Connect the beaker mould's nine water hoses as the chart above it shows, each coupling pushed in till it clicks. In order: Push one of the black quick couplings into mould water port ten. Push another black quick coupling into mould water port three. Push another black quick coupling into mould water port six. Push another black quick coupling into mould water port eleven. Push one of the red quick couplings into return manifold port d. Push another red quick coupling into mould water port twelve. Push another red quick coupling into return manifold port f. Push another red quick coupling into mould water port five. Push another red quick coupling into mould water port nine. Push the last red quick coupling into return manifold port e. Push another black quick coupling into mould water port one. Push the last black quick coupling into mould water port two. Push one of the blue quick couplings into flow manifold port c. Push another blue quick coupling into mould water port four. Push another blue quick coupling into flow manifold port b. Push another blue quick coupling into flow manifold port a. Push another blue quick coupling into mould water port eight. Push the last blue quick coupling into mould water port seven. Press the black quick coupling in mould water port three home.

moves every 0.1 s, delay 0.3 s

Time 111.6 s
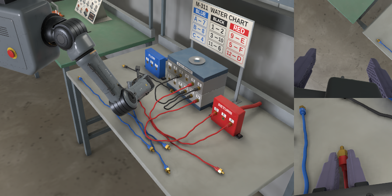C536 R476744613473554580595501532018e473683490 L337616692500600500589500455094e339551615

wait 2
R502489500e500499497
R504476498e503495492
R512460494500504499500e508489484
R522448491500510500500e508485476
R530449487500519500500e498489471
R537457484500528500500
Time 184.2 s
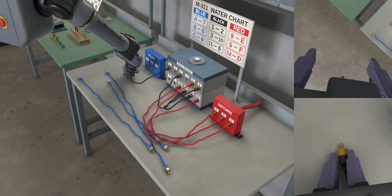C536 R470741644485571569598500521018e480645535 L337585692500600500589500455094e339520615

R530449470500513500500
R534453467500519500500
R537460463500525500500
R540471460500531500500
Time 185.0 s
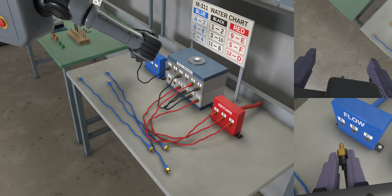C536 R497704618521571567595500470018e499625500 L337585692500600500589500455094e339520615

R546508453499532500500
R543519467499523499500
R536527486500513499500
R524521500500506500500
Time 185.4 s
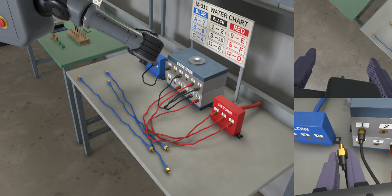C536 R515703598552571548568501426018e500622492 L337585692500600500589500455094e339520615

R515511505
R508504504
hold
hold
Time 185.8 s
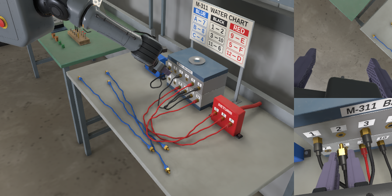C536 R529712593560571538553500415018e498627495 L337585692500600500589500455094e339520615

hold
hold
R503500502
R506500504
R508500506
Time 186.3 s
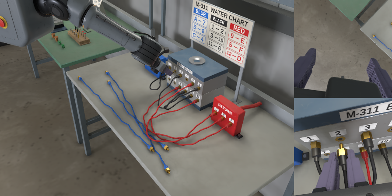C536 R530713594560571538553500415018e498627495 L337585692500600500589500455094e339520615

R509500506
R509498506501500499500
R510496506501500498500
R512495507502500498500
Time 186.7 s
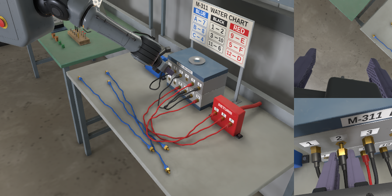C536 R533713595559571537553500415018e498628497 L337585692500600500589500455094e339520615

R513494507502500498500
R515493509502501497500
R517492510
R516492509503501497500
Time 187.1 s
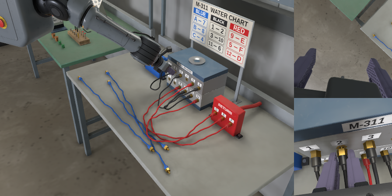C536 R534713596560571538554500416018e498628498 L337586691500600500589500455094e339520615

hold
hold
R509495505502500498500
R504498502501500500500
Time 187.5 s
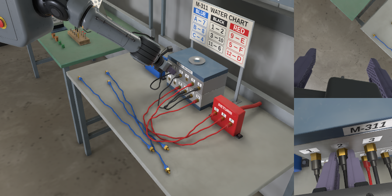C536 R535713597560571538554499416018e498628499 L337586691500600500589500455094e339520615

R500500500 L502499501
R498501499501500500500
hold
hold
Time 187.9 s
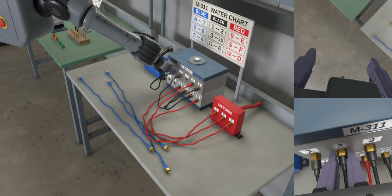C536 R535713597560571538554500416018e498628498 L337585692500600500589500455094e339520615

R498502499499500500511
hold
hold
hold
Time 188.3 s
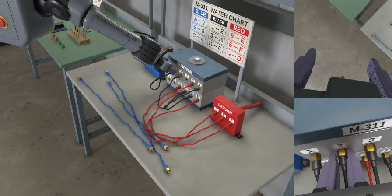C536 R535713597560571538554500416018e498628498 L337585692500600500589500455094e339520615

R499498500
R494492497
R487485494500499500500
R473477497500495500500
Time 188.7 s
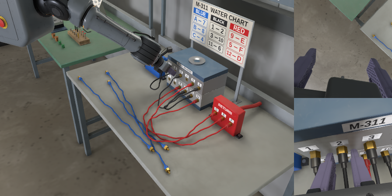C536 R534713596560571538554500416029e498628498 L337585692500600500589500455094e339520615

R459474504500490500500
R450482516500485500500
R446493527500480500500
R444499533500475501500
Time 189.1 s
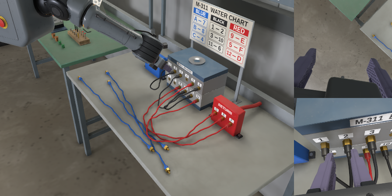C536 R523704596556571543560500420029e500623493 L337585692500600500589500455094e339520615

R445500534501471501523
R446502533501469500500
R446503532500468500500
R445506532500468500500
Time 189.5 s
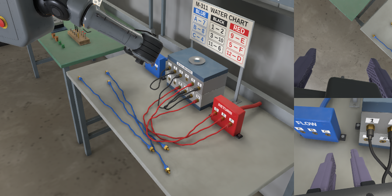C536 R499702609537571560585500447029e499625497 L337585692500600500589500455094e339520615

R446510531500469501500
R447516529500470501500
R448519528500472500500
R450524527500475500500
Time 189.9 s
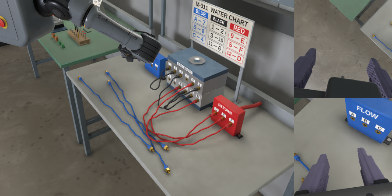C536 R474705623506571570600500492052e497630506 L337585692500600500589500455094e339520615

R452528526500477501500
R454531524500479501500
R458532522500482500500
R469525516500487500500
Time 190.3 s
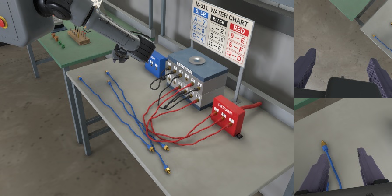C536 R452716635478571567595500531052e490638522 L337585692500600500589500455094e339520615

R482515509500493500500
R494507503500497500500
hold
hold
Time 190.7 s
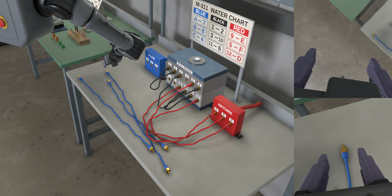C536 R438726643465571561587500550052e482643535 L337585692500600500589500455094e339520615

hold
R499507503500500500477
R497514507
R494521511
R495527512
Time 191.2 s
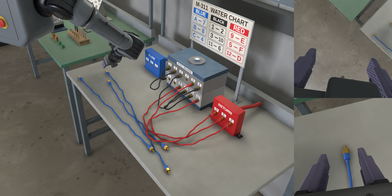C536 R438727643464571561586501551052e481643537 L337585692500600500589500455094e339520615

R496528509
R498524505500500499500
R500517502
R500511501
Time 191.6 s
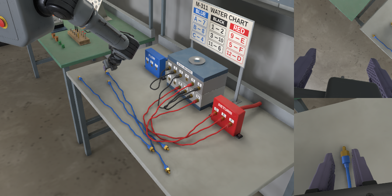C536 R436738647463571561586501551029e472647544 L337585692500600500589500455094e339520615

R500506500
hold
hold
R500500500500500500471
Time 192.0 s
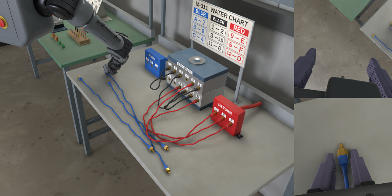C536 R436745648464571561586500551029e468648547 L337585692500600500589500455094e339520615

hold
hold
hold
hold
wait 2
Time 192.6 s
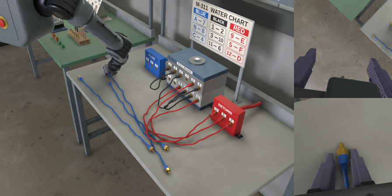C536 R435745648464571561586500551019e467648547 L337585692500600500589500455094e339520615

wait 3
R502489499
R505476499500501500500
R517463497500507500500
R527456495500514500500
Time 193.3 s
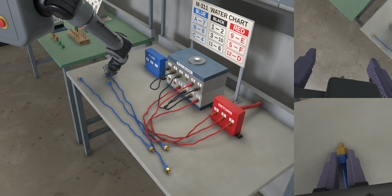C536 R435743648464571561586500551018e469648546 L337585692500600500589500455094e339520615

R535466491500522500500
R539482490500530500500
R544491487500534500500
R551494484500535500500
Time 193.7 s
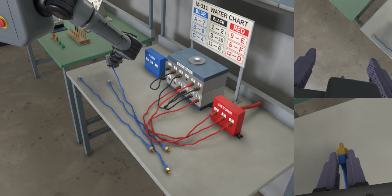C536 R447727646478571567595500532018e481644534 L337585692500600500589500455094e339520615

R557495482501535500500
R557496481501535500500
R555497480500535500500
R552497481500534500500
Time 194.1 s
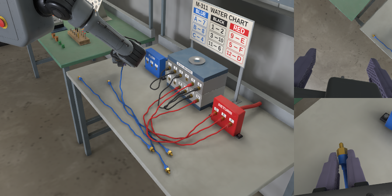C536 R468723639514571569598500480018e483646522 L337585692500600500589500455094e339520615

R546499483499534499500e488509502
R539504487499533499500
R531517496500526500500
R527525505500517499500
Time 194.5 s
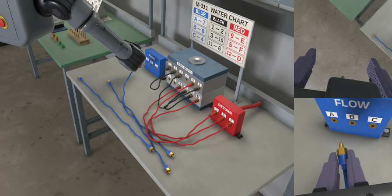C536 R491722631546571553575500434018e481648519 L337585692500600500589500455094e339520615

R520521509500509499500
R513512509500503500500
hold
R502501501
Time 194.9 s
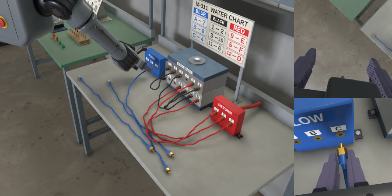C536 R503730631560570538553500415018e474652529 L337585692500600500589500455094e339520615

hold
hold
hold
hold
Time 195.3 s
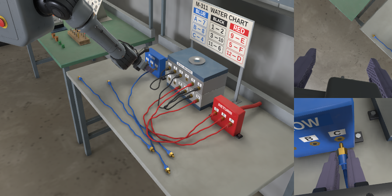C536 R505731632560571538553500415018e473652531 L337585692500600500589500455094e339520615

R502500503
R505499505
R507499506
R508500505
R508499505
R510497506501500499500
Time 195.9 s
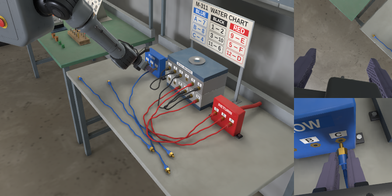C536 R506731633560571538553500415018e473651532 L337585692500600500589500455094e339520615

R513496507501500498500
R514495508502500498500
R516494509
R518493510503501497500
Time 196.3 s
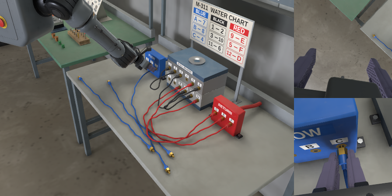C536 R508731635560571537553500415018e472651534 L337585691500600500589500455094e339520615

hold
hold
hold
R509495505502501499500
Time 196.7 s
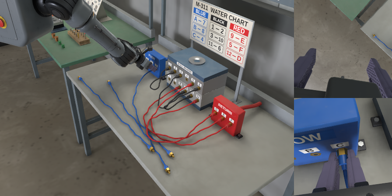C536 R510731635560571538554500416018e472650535 L337586691500600500589500455094e339520615

R503498502501500500500
R500499501
R498500500500500500500
R497501500
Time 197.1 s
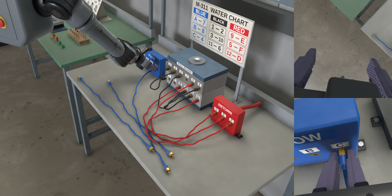C536 R510731635559571538554500416018e473651535 L337585691500600500589500455094e339520615

hold
hold
R497501500500499501511
hold
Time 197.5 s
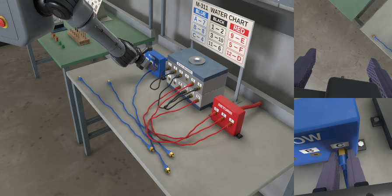C536 R510731635560571538553500415018e472651535 L337585692500600500589500455094e339520615

hold
hold
hold
hold
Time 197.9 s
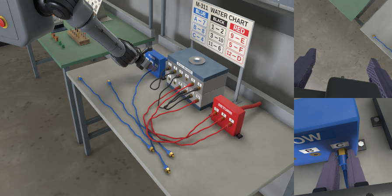C536 R509731635559571538554500416022e472651534 L337585692500600500589500455094e339520615

R498495497
R491487493
R492473489500503500500
R498456486500508500500
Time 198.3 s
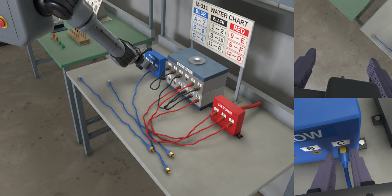C536 R508731635559571538554500416029e473651533 L337585692500600500589500455094e339520615

R510448480500513500500
R523452469500518500500
R528463456499521500500
R527474446499520500500
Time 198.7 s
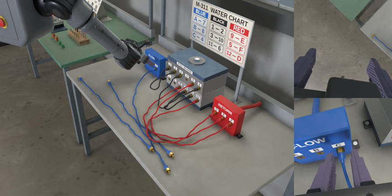C536 R508713629563571532545501411029e479649525 L337585692500600500589500455094e339520615

R523483439500519500523
R519489435500518499500
R516492434499517499500
R515494433499516500500
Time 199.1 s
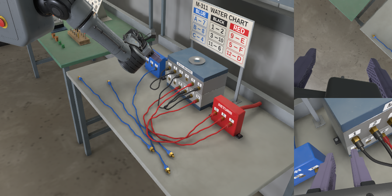C536 R519701606569572512517501401029e484646511 L337585692500600500589500455094e339520615

R514497432499516500500
R512499432499516500500
R510500433500516500500e497488462
R508502433500516500500
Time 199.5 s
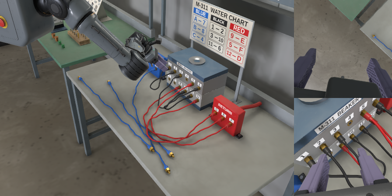C536 R525698577570571495493500400052e485642491 L337585692500600500589500455094e339520615

R507505432499516500500
R505507432499515500500
R503510433499515499500
R502513433499516499500
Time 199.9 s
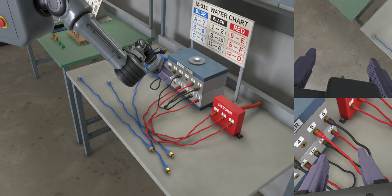C536 R529699548566572479470500405052e482638474 L337585692500600500589500455094e339520615

R500516434499517500500
R496519435499517500500
R493524437499516500500
R491528440500516500500
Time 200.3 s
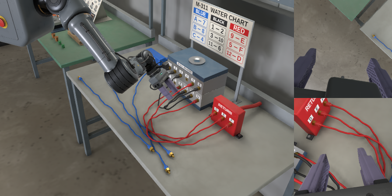C536 R529704519560572464448500414052e473635460 L337585692500600500589500455094e339520615

R486533444500517500500
R482538448499516499500
R483535460499513499500e475517503
R487525475500509500500e481515506
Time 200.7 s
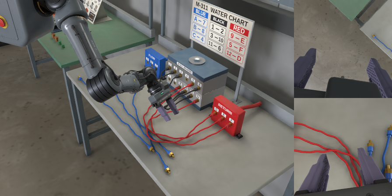C536 R525716492549572450429500430052e458639453 L337585692500600500589500455094e339520615

R493514489500505500500
R498505496
hold
hold
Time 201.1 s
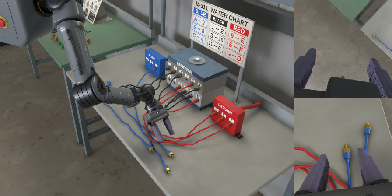C536 R519727480541571443419500441052e449645454 L337585692500600500589500455094e339520615

hold
hold
R502505497500500500477
R505513494
R507521492
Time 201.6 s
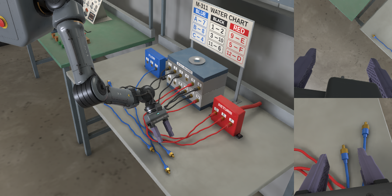C536 R519728480541571443419500441052e449645454 L337585692500600500589500455094e339520615

R508526491500501500500
R506527493
R503524496
R501517498
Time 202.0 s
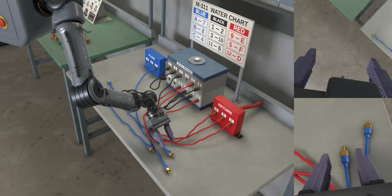C536 R522736476541571442418500442031e446650459 L337585692500600500589500455094e339520615

R500510499
R500504500
hold
hold
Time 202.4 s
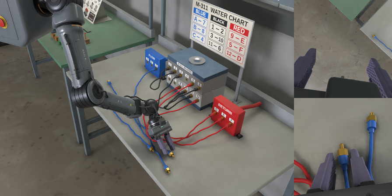C536 R523744475541571442418500442029e445654464 L337585692500600500589500455094e339520615

R500500500500500500471
hold
hold
hold
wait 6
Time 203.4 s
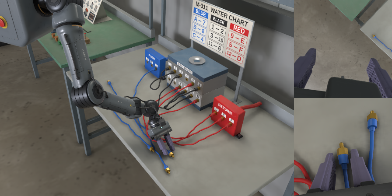C536 R523744475541571442418500442025e445654464 L337585692500600500589500455094e339520615

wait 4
R498489500
R493477499
R481464496
R467456495
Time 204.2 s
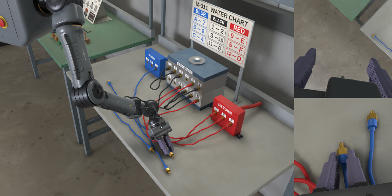C536 R523744475541571442418500442018e445653462 L337585692500600500589500455094e339520615

R458454495500500500500
R460453498500499500500
R478451509500496500500
R498452523499492500500e556454499
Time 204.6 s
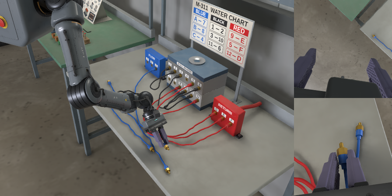C536 R512727474541571443419500442018e447638447 L337585692500600500589500455094e339520615

R514466542499485500500e554471514
R522483557500478500500e542489522
R525493564500472500500e529498521
R526496566500468500500e515505516
